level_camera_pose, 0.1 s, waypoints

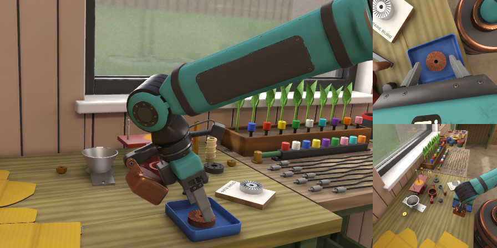R 48 333 738, 41 90 14, 33 0 -94, 70. Camera 372, 2 23 97, 100 -7 0
R512583435541590514533500406070

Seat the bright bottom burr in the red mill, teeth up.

R516577439537590522552500415070
